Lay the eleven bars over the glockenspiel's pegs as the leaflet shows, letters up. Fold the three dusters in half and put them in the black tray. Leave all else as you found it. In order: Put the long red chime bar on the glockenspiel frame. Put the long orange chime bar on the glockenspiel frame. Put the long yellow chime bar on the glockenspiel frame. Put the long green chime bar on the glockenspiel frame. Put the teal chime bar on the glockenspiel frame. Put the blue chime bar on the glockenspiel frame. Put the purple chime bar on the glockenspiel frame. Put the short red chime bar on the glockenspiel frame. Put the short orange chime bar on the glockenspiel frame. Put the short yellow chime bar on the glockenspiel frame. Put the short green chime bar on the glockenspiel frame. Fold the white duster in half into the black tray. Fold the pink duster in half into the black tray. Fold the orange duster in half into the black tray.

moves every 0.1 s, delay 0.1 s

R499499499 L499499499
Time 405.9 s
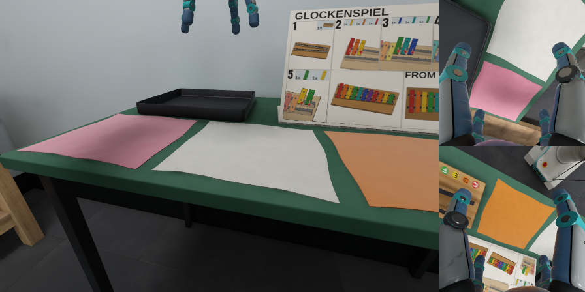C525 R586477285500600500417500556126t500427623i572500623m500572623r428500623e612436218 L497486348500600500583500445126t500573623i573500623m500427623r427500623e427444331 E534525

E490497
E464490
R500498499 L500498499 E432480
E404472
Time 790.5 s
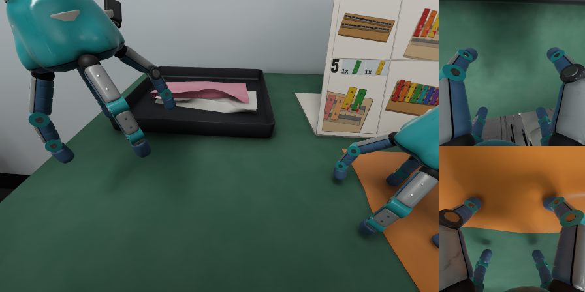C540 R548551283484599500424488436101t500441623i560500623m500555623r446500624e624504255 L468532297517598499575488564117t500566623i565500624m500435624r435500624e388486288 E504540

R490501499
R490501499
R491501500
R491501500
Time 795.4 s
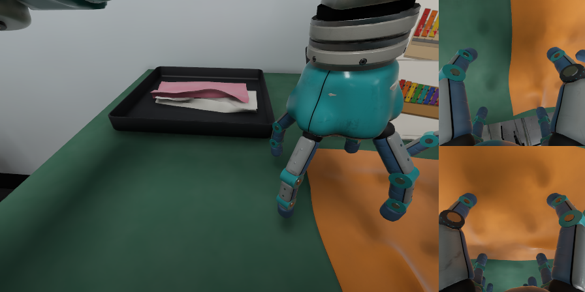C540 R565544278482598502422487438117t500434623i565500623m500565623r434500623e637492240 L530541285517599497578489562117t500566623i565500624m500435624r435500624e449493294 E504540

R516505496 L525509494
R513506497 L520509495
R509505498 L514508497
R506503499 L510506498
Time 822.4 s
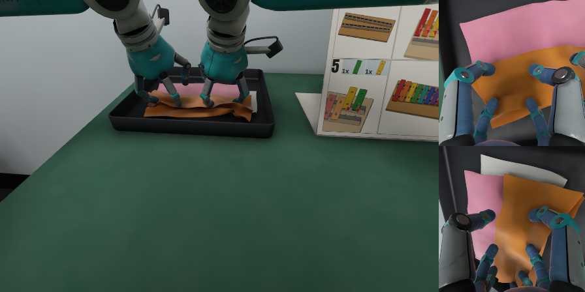C540 R499545348496588547435534432063t500462623i538500623m500538623r462500623e565490289 L470545351511588546584466543063t500538623i538500623m500462623r462500623e400494291 E504540

hold
L500499499
hold
R500499498 L500499497
R499500495 L500499495
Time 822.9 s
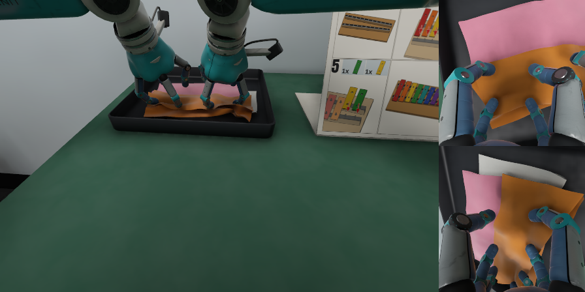C540 R499545348496588547435534432063t500462623i538500623m500538623r462500623e565490289 L470545350512588546584466543063t500538623i538500623m500462623r462500623e400495291 E504540

R499501494 L500500495
R500500497 L500501497
R501500500 L500501499
R500501500
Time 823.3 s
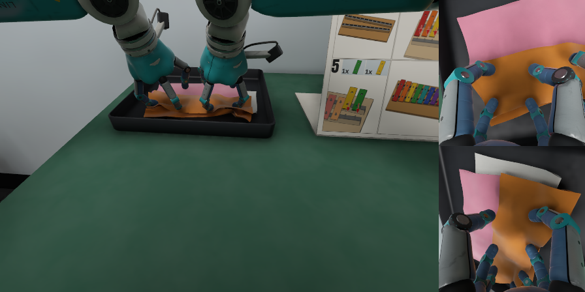C540 R498546347496588547435534432063t500462623i538500623m500538623r462500623e565490289 L470546349512588546584466543063t500538623i538500623m500462623r462500623e400495291 E504540

R499501500 L500500500
R500501500
R500501500 L500500500
R500501500 L500500500
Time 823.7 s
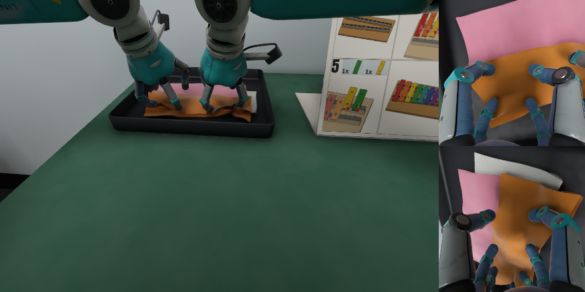C540 R498547347496588547435534432063t500462623i538500623m500538623r462500623e565491288 L470546349512588546584466543063t500538623i538500623m500462623r462500623e400495291 E504540

L500500500
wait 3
L500499499
R500500499i502500501 L500499498
L500500498
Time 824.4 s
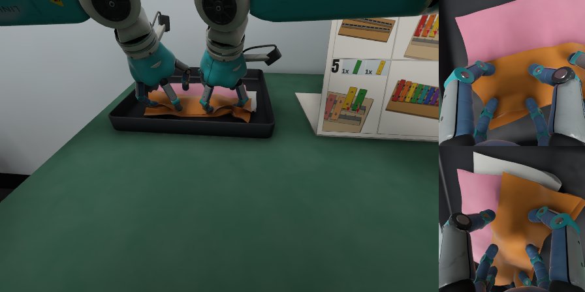C540 R498547347496588547435534432063t500462623i538500623m500538623r462500623e564491288 L470547350512588546584466543063t500538623i538500623m500462623r462500623e400495291 E504540

R500501499 L500500499
L500500500
R500501500i501500500
L500500500
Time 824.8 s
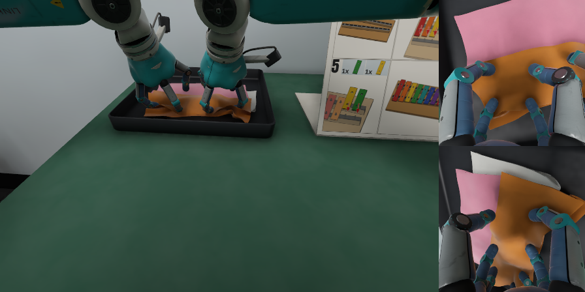C540 R498548347496588547435534432062t500462623i539500624m500538623r462500623e564491288 L470547350512588546584466543063t500538623i538500623m500462623r462500623e400496291 E504540

Rm500501500
hold
L500500500
hold
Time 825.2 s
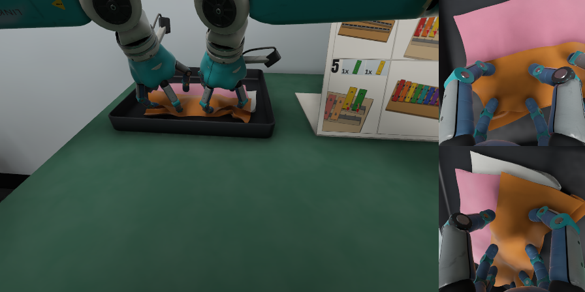C540 R498548347496588547435534432062t500462623i539500623m500538623r462500623e564491288 L470548350512588546584466543063t500538623i538500623m500462623r462500623e400496291 E504540

hold
R500501500i501500500
L500500500
Rm500502501
Ri501500500 Lr499500500
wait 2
R501497500m500503501 L500496500
R501493500 L500492500
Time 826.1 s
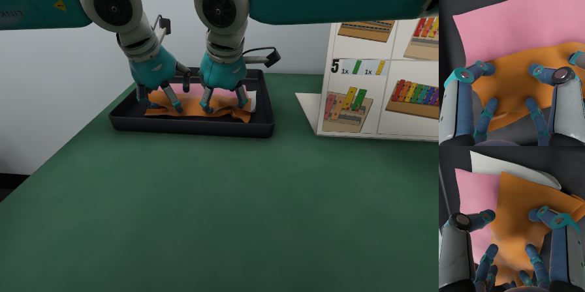C540 R498548347496588547435533432062t500462623i539500623m500538623r462500623e564491288 L470548350512588546584466543063t500538623i538500623m500462623r462500623e401496291 E504540

R500487499 L500487499
R500482498m500500499 L499483498
R500478497i499500500m500499499 L499478497
R501475497t500496500i503500500m500503500r496500500 L498475497t500504500i504500500m500496500r497500500
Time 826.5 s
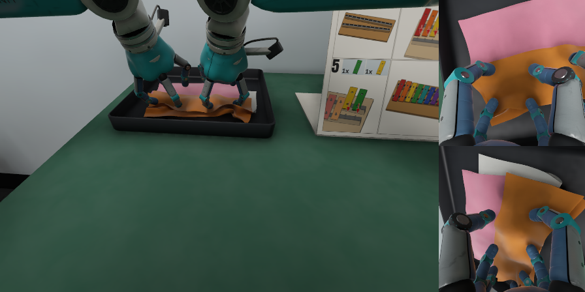C540 R498544347496588547435534432065t500462623i539500623m500540624r462500623e565489289 L470543350512588546584466543063t500538623i538500623m500462623r461500623e400494291 E504540

R503474496502501501500t500490500i509500500m500508500r491500500 L497475497501499498500t500510500i510500500m500491500r491500500
R504474496503502503500t500491500m500508500 L496475496503498497500i509500500
R504474495504503504500 L495474496504497496500
R506475495505503504500i503500500 L494475497504497495500
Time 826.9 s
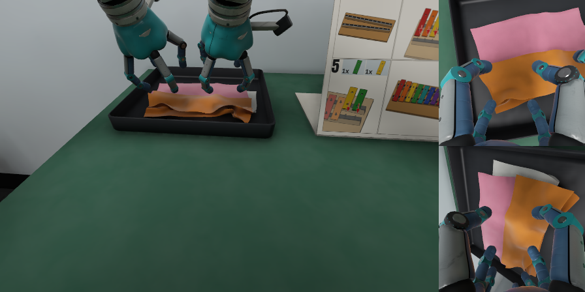C540 R500533346495587549433534434077t500455623i545500623m500545623r455500624e569485290 L469533348513587548582463544077t500545623i545500624m500455623r455500623e397490291 E504540

R507476495505503504500i501500500 L493476496504497495500
R507476495504503504500 L492477496503497496500
R506479496504503503500 L493479497503497496500
R505483496504502503500 L494482497503498497500
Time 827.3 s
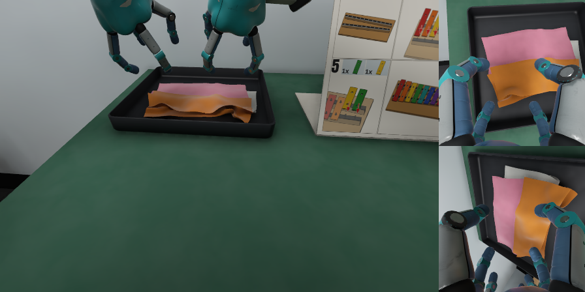C540 R503522344492582556428534440081t500453623i548500623m500547623r453500623e576482290 L465522347517582554577455545082t500548623i547500623m500453623r453500623e390486289 E504540

R504487497503502502500 L495487497502498498500
R504491497 L497491498501499498500
R502494498501501501500 L498494499
R500497499500500501500 L499497499
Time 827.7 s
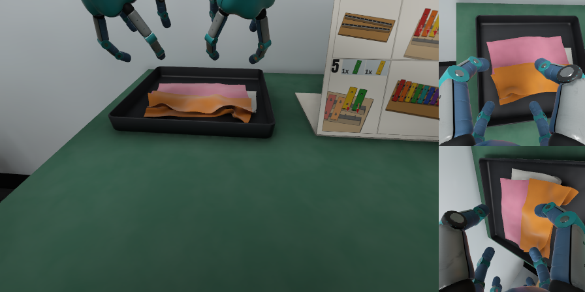C540 R504518344492580559425534443081t500453623i548500623m500547623r453500623e578481290 L464517347518580557574451546082t500548623i547500623m500453623r453500623e388485288 E504540

hold
R500499499
R500498498t500496500i504500500m500505500r495500500 Lt500504500i505500500m500495500r496500500
R501496495t500487500i513500500m500513500r487500500 L499497496t500512500i513500500m500487500r487500500
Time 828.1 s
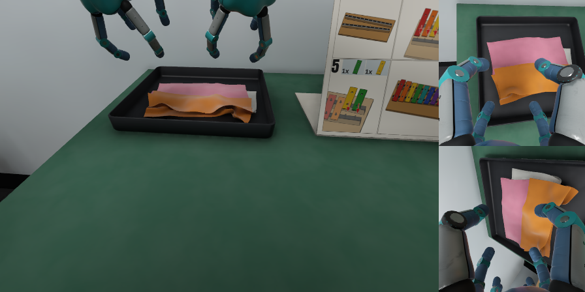C540 R504517343491580559425534443081t500453623i548500623m500547623r453500623e579481290 L463517347519580557574451546082t500548623i547500623m500453623r453500623e388485288 E504540

R501494492499500500500t500480500i520500500m500521500r479500500 L497494492499500500500t500520500i521500500m500479500r479500500
R501491488498500500500t500480500i522500499m500521499r479500499 L495491488498500500500t500520501i521500500m500478500r478500500
R502488484498500500500i515500499m500515499r485500499 L494489485498500500500t500513500i515500499
R503485479497500500500t500493499 L493487481497500501500t500507499m500493499
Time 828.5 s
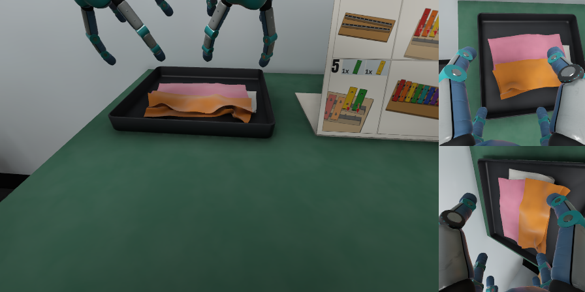C540 R505515340491581557425533442123t500432624i568500623m500568623r432500624e579480290 L462515343519581555574452546125t500569624i569500624m500431624r431500624e387484288 E504540

R504484475496500500500 L491486477496500501500
R504483473496500500500 L490486476496500500500
R505484473496500500500 L489487476496499500500
R505485473496500501500 L489487476496500500500
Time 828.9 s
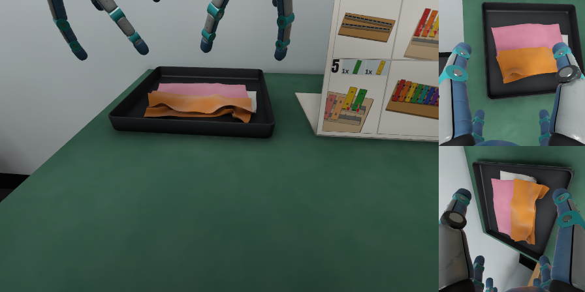C540 R507508329491584553425529440126t500427623i573500623m500573623r427500623e582477290 L458510334518584551574454549126t500573623i573500623m500427623r427500623e382480285 E504540

R506485473495500501500 L489487475496500500500
R506486473495500500500e506489500 L489488475495500501500
R506486473495500500500e508481500 L489489475494500501500
R507487473494500500500e510478499 L488490475494500501500
